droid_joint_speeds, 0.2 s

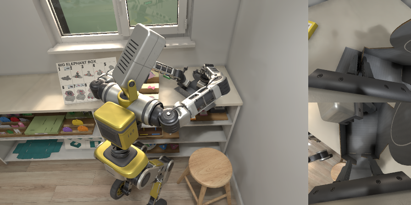R joints 103 25 -121 67 -62 67 -53, 561 -159 65, 2 14 -99, 100 -7 1, 49. L joints 96 0 -124 62 -107 45 67, 634 -18 31, 60 -7 -80, -21 -97 -7, 13. Torso joints 284. Base. Camera -441 -516 923, 59 45 -67, 57 -82 -5

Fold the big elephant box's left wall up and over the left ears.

[0.01, 0.01, 0.00, 0.02, 0.00, -0.01, 0.01, 0.56, -0.12, -0.01, 0.11, -0.32, 0.24, -0.20, -0.74, 0.89, 0.000, 0.000, 0.000, 0.00]
